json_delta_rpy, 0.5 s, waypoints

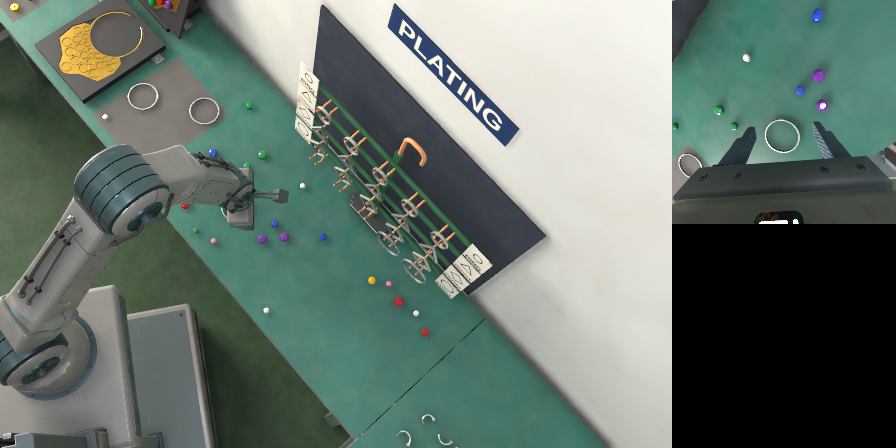R 307 -406 60, 14 -16 -98, -97 17 -16, 81. Base. Camera -181 -359 1485, 28 -15 -95, -21 -97 9

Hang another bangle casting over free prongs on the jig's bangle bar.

{"arm": {"position": {"x": 20.0, "y": 25.1, "z": -12.3}, "rotation": {"roll": 9.2, "pitch": 7.6, "yaw": 0.9}}, "base": {"forward": -0.4, "left": 0.0, "turn_left": 0.0}}
